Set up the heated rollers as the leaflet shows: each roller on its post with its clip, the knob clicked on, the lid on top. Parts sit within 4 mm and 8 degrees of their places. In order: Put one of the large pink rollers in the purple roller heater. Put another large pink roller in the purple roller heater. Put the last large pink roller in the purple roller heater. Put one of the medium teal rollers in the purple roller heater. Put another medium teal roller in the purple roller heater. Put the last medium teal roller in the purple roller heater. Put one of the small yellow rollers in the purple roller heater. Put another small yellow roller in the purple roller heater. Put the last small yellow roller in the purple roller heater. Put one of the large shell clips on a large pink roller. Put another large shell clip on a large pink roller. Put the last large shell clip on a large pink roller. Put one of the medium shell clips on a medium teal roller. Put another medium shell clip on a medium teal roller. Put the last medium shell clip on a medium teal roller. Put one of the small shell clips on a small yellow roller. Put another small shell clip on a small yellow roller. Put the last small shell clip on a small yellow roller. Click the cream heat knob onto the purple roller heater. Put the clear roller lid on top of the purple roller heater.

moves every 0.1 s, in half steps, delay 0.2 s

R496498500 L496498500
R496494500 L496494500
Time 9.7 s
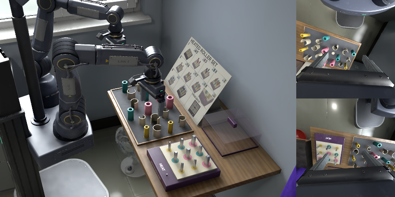C537 R506724532500600500443500582110e429655518 L464722619500600500443500582110e388656638

R498480500e500482500 L498482500e500482500
R498462502e500464500 L498464502e500464500
R498448502e500452500 L498448502e500452500
R496444501e498456500 L496442501e498454500
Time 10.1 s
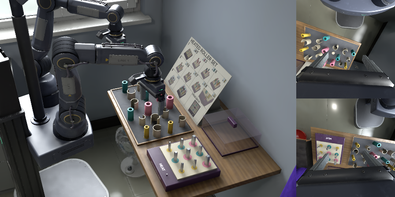C537 R506722532500600500443500582110e429655518 L464719619500600500443500582110e388655638

R498448500e498456500 L496448500e498456500
R496454500e500458500 L496456500e500458500
R496458501e500458500 L496460500e500458500
R496456501e500458500 L498456502e500458500
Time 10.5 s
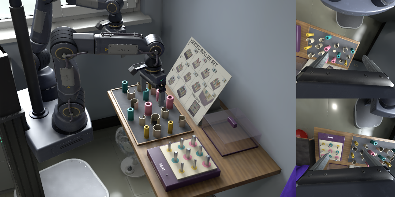C537 R506711532500600500443500582110e429645518 L464709619500600500443500582110e388645638

R496462500e500458500 L498462502e500458500
R496476500e502464500 L498476500e502464500
L496492500
hold
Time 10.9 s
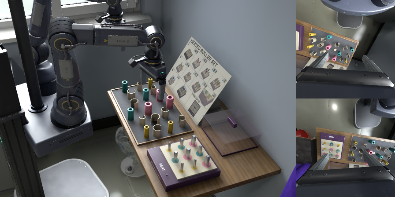C537 R506703532500600500443500582110e429636518 L464701620500600500443500582110e388637638

hold
hold
hold
B502495504
B505484512
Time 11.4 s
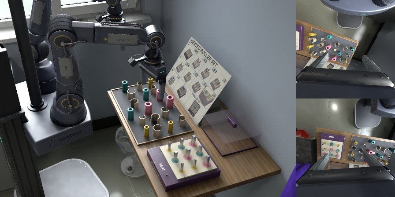C537 R506703532500600500443500582110e429634518 L464701619500600500443500582110e389634638

B509472521
B510470523
B508477517
hold
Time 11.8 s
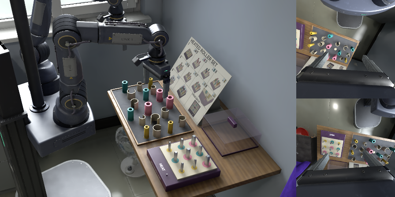C537 R511702532500600500440500580110e436634516 L467700619500600500440500580110e391634634

hold
hold
hold
hold
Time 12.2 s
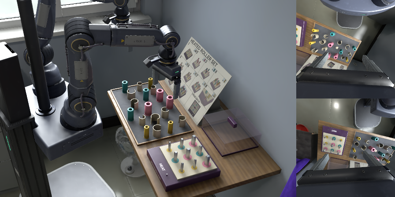C537 R518703532500600500438500578110e442634514 L471700617500600500438500578110e394634631

L500500498
hold
hold
R492514519500502500496 L472498517
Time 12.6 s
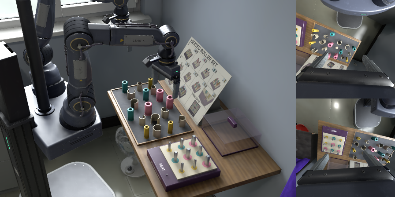C537 R518703532500600500438500578110e442634514 L471701617500600500438500578110e395634631

R488534541500506500489 L447498535
R482552564500508500500 L421498554
R480562578500510498483 L407498564
R479568582500510498500 L400498569
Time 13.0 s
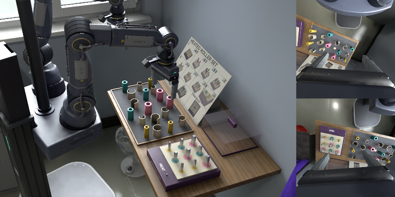C537 R517708537499600500440500580101e443634514 L465701622500600500438500578110e390633633

R479568582500510500493 L400498567
R478570583500512500500 L398498569
R481568582500512498492 L400498567
R481568582500510498500 L400498567
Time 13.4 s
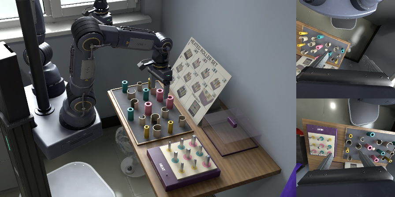C537 R513722554499600500446500584084e450635516 L445700636500600500438500578110e370632639

R481568582502510500493 L400500569
R481568582502510500500 L400500567
R479570582502512500493 L400498567
R481570582500512498500 L409498561
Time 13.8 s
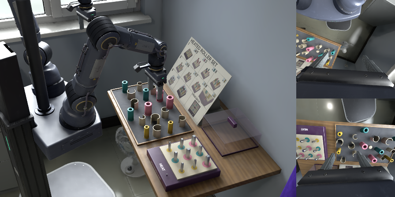C537 R510736571500600500453500588069e462637521 L425701650500600500438500578110e350636640

R481568580500510498493 L425498551
R482570576502510500500 L449498533
R483572570502510500497 L472498517
R488568555502508500500 L489498506
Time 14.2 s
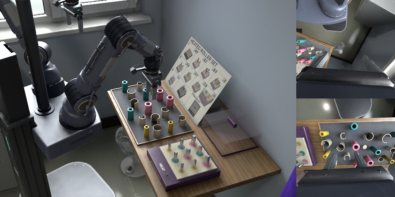C537 R506751588500600499460501591055e476642533 L408701662500600500438501578110e334641638

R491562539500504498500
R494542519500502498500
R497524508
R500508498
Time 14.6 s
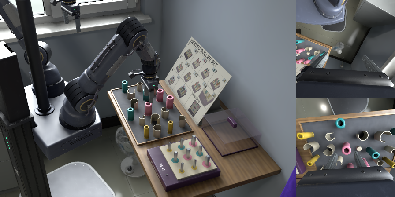C537 R503765599500600499464501593052e486648547 L406700663500600500438500578110e332642637

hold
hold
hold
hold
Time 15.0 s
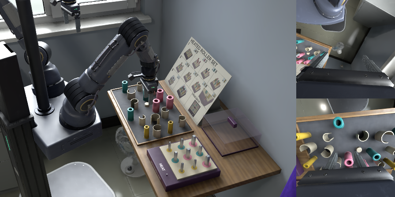C537 R503767599500600500464501593052e487650550 L406700663500600500438500578110e332642637

hold
R498498498 L498498498
hold
R498498498
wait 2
R513484506502506500500
R529472518502512500500
R548476527500518500500
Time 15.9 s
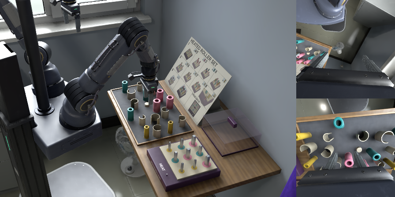C537 R503767599500600500465500594052e487650550 L406700663500600500438500578110e332642637

R553494532500520500500
R540506524500516500500
R519512510
hold
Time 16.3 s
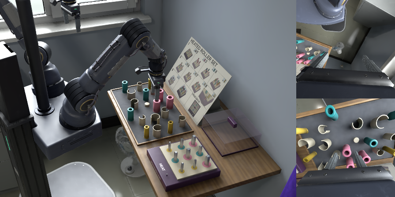C537 R513764605500600500477500597052e488651551 L406700663500600500438500578110e332642637

hold
hold
R500518500
R502538500
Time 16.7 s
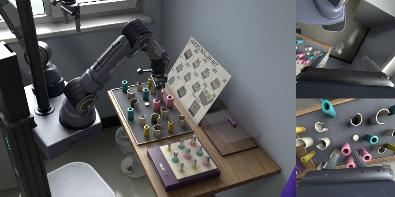C537 R514765606500600500478500598052e490653553 L406700663500600500438500578110e332642637

R500556500e527532521
R500560500
R498558498
R498546498
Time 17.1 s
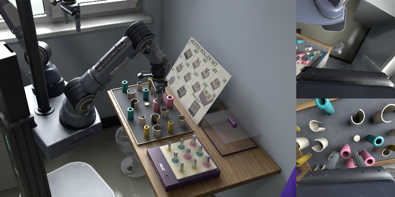C537 R514773606500600500478500598052e493656556 L406700663500600500438500578110e332642637

R498528498
R498514500500500500477
R500506498
hold
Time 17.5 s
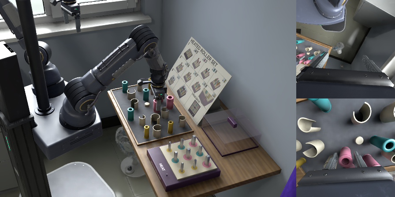C537 R514782606500600500478500598052e496662560 L406700663500600500438500578110e332641637

R498500498
hold
hold
hold
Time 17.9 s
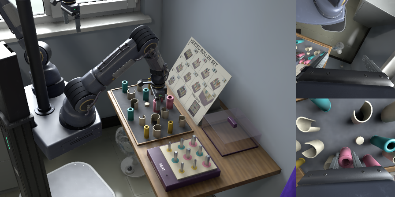C537 R515782606500600500478500598035e497662560 L406700663500600500438500578110e332641637

hold
R498500500500500500490
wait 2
R500472498
R500442498
R498414500 L496498497
R498404498
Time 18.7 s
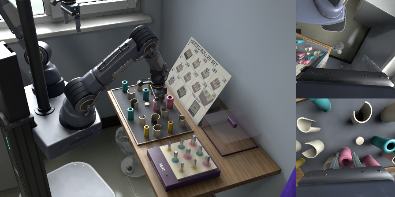C537 R514781606500600500478500598035e496662560 L406700663500600500438500578110e332642637

R507412483
R519432465500498500500
R534454437500496500500
R547466413500496500500
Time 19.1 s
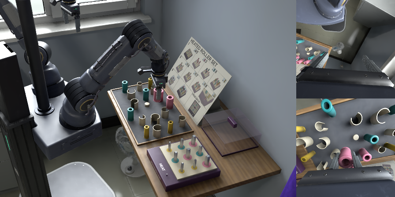C537 R515763605500600500478500598035e490652552 L405700663500600500438500578110e332642637

R553478400500496500500
R553484400500494500500
R553486400500494500500e494498444
R553484400500494500500e496500446
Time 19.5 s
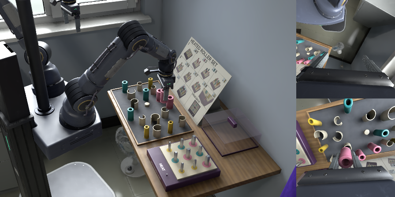C537 R524756589500600500475500597035e487648540 L406700663500600500438500578110e332642637

R553484400498494500500e494502454
R553484400
R553486398500496500500
R553486400500494500500
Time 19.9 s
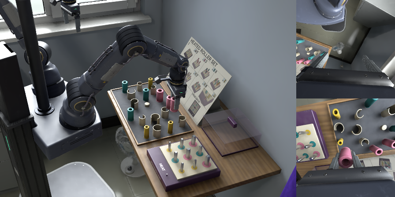C537 R535753569500600501471499596035e485648529 L406700663500600500438500578110e332641637

R553486400500494498500
R550492406500494498500
R542506416
R529520440498496500500
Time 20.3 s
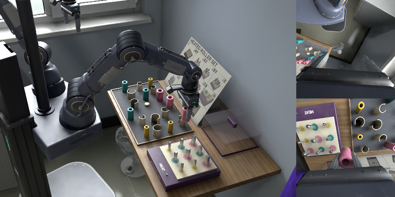C537 R546750548500600501467499594035e485650522 L406700663500600500438500578110e332642637

R516524466498498500500
R507518485
R501508496
hold
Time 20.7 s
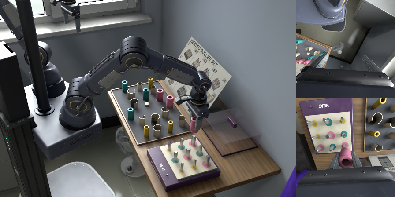C537 R553753535500600500465500594035e489653519 L406700663500600500438500578110e332642637

hold
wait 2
R496498501
hold
hold
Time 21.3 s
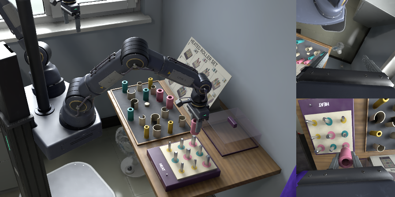C537 R554755535500600500465500594035e489654519 L406700663500600500438500578110e332642637

hold
R498514502
R497532504500500502500
R496544501
R498546500
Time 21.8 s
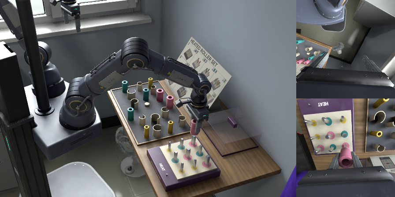C537 R553757535500600500465500594035e489654519 L406700663500600500438500578110e332642637

R498552500
R498558502
R496544499
R496524499500500500515
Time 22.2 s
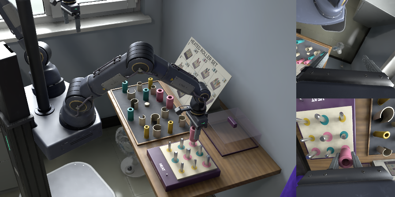C537 R553767535499600500465500594035e494659519 L406700663500600500438500578110e332642637

R496508499
R498502502
R498500502
hold
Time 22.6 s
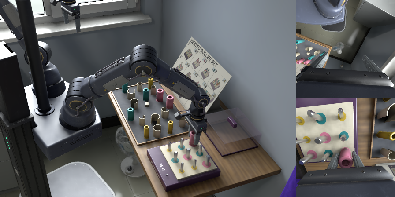C537 R553772535499600500465500594048e497662520 L406700663500600500438500578110e332642637

hold
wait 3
R498472500
R498446500
R498426502
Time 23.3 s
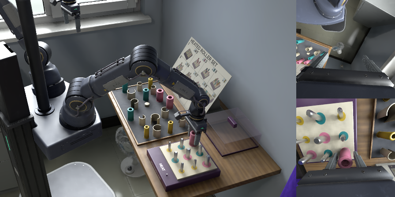C537 R553772535499600500465500594050e497662520 L406700663500600500438500578110e332642637

R495428507
R490440531e475474502
R483460560
R476482585
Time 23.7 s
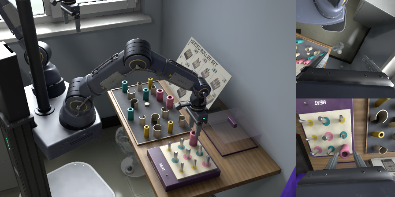C537 R553758536499600500465500594050e492656520 L406700663500600500438500578110e332642637

R470498598
R469506604
R469508604
R469508604502500498500
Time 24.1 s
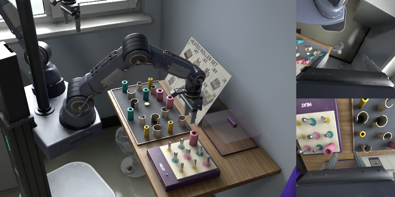C537 R548756554499600499465500594050e490653524 L406700663500600500438500578110e332642637

R469510604
R469508602
R470508606
R471508604
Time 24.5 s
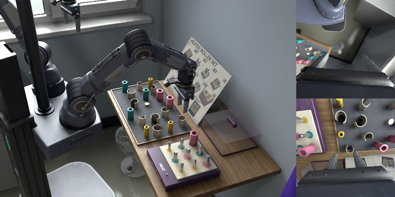C537 R543757573500600500465500594050e492654533 L406700663500600500438500578110e332642637

R468510606
R469512604e513522561
R472516597500500498503e511526559
R477528581
